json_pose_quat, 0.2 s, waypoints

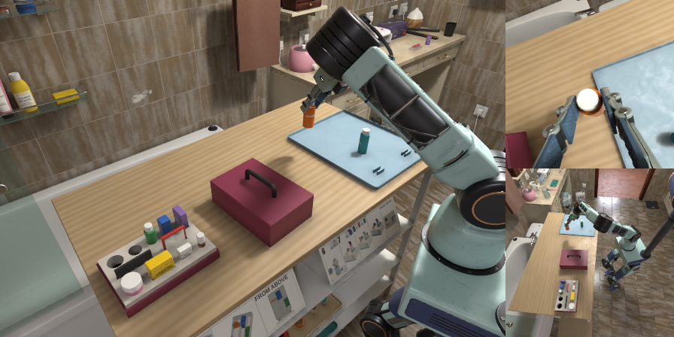R 520 -350 202, 51 -23 -83, -42 -91 -1, 37. Base. Camera 126 610 706, 44 -67 -60, -85 -53 -3
{"arm": {"position": [0.520, -0.350, 0.202], "rotation": [0.059, 0.934, -0.206, 0.285], "gripper": 0.037}, "base": [0.000, 0.000, 0.000]}

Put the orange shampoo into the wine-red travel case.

{"arm": {"position": [0.535, -0.297, 0.210], "rotation": [0.055, 0.936, -0.201, 0.283], "gripper": 0.027}}
